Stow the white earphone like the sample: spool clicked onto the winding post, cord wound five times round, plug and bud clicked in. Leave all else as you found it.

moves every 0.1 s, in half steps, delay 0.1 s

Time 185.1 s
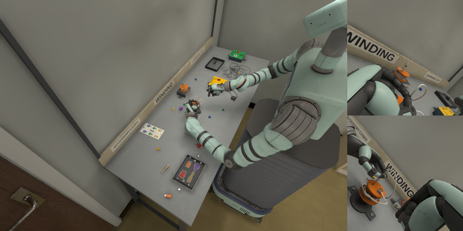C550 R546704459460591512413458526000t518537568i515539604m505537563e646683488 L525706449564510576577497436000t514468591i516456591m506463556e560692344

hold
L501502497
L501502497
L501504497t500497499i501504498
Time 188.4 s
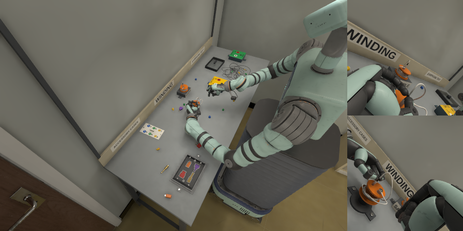C550 R546704459460591512413458526000t518537568i515539604m505537563e646683488 L525709448564510576577497436003t516472590i516450591m506462553e559692344

Lm500501506
R504496499 L499498498m500500505
R514490503 L492494490m500500504
R525482510 L484488478
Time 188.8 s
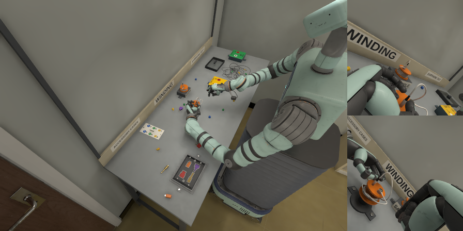C550 R546704460460591512413458526000t518537568i515539604m505537563e646683488 L525709448564510576577497436010t515476590i515445591m506463560e559692344

R540470517 L474484463499500503500
R550462520 L468480452496498508500t499503500i499497500
R545466518e537478525 L474476452491498516500t499509501i499491500
R533476514e526482520 L483474457487500522500t498512502i498486500
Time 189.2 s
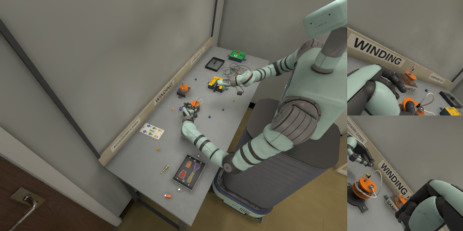C550 R554698463459591512413458526000t518537568i515539604m505537563e654680492 L519706441563513576577498436010t515477590i515444592m506464562e556691338

R517488507e514490510 L489476464484500525500t499513503i499486503
L493478469482500526500t499510502
L495478470482500526500
L495478470484500527500i500499500
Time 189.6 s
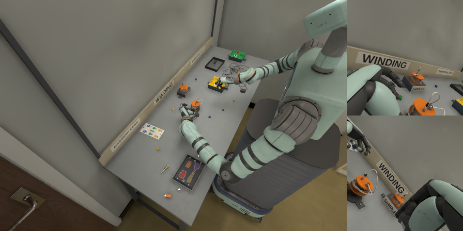C550 R558696465460591512413458526000t518537568i515539604m505537563e658678494 L516702432558536573577505436033t513492593i513429594m506464562e551687327

R502496499 L495478470484500527500
L495478470482500528500
L497478469482498528500
L497480469482498526500
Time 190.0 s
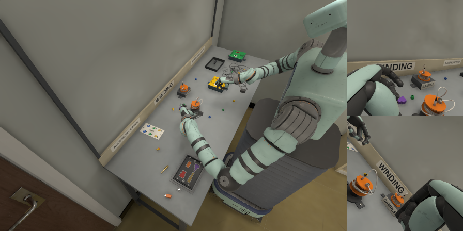C550 R558696465460591512413458526000t518537568i515539604m505537563e657678494 L514698426548557567576513436035t513493593i513428594m506464562e547681318

L498482475484500521500
L498486482489500517500
L498492490
hold
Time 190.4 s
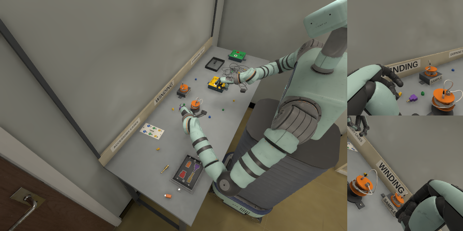C550 R558696465460591512413458526000t518537568i515539604m505537563e657678494 L513696420538570561574517435035t513493593i513428594m506464562e545677312

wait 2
L502496499
L504496501
L504496501
hold
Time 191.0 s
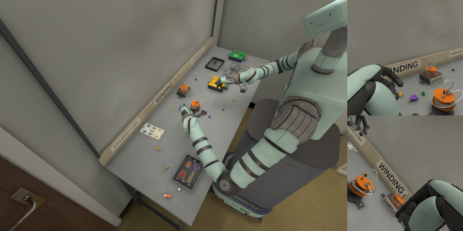C550 R558696465460591512413458526000t518537568i515539604m505537563e657678494 L513696421538569561574517435035t513493593i513428594m506464562e545677312

hold
hold
hold
hold
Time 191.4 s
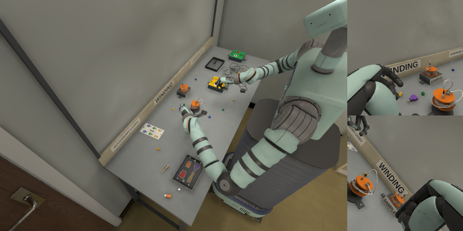C550 R558696465460591512413458526000t518537568i515539604m505537563e657678494 L513696421538569561574517435035t513493593i513428594m506464562e545677312

hold
hold
hold
hold
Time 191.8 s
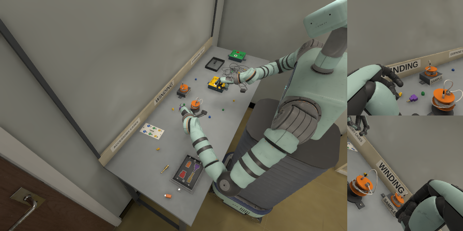C550 R558696465460591512413458526000t518537568i515539604m505537563e657678494 L513696421538569561574517435035t513493593i513428594m506464562e545677312

done
